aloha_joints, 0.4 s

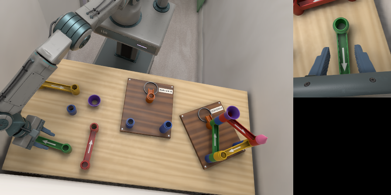R joints 9 71 -16 44 45 80 60, 740 -70 855, 0 50 -87, 100 1 0, 44. Torso joints 512. Base. Camera 818 200 1769, -40 4 -92, -30 94 17
[0.160, 1.232, -0.280, 0.776, 0.780, 1.396, 1.044, 0.40, 0.512, 0.000, 0.000, 0.000]

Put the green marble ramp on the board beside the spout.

[0.172, 1.333, -0.262, 0.729, 0.785, 1.342, 1.021, 0.40, 0.512, 0.000, 0.000, 0.000]
